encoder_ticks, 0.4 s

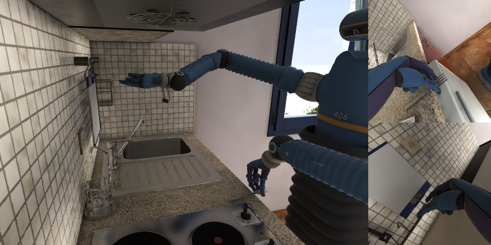R joints 117 53 -121 103 -9 -41 26, 923 -356 1305, 86 -50 5, 50 87 6, 18, tips 16 17 144, 15 66 142, 6 35 81, -9 31 71. L joints 79 43 -97 131 67 -50 12, 450 4 910, 0 4 -100, -16 99 4, 21, tips 15 -23 145, 24 -58 142, 7 -58 142, -9 -33 63. Torso joints 432. Camera 948 653 1402, -27 -92 -28, -96 28 1
3376,2645,669,3222,1944,1577,2346,18,16,17,144,15,66,142,6,35,81,-9,31,71,2941,2534,946,3542,2805,1475,2181,21,15,-23,145,24,-58,142,7,-58,142,-9,-33,63,432

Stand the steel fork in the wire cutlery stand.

3376,2645,669,3222,1944,1577,2346,19,15,16,144,15,65,141,6,35,81,-8,31,71,2943,2533,947,3542,2807,1474,2181,6,16,-41,144,23,-49,139,6,-50,139,-9,-34,59,432
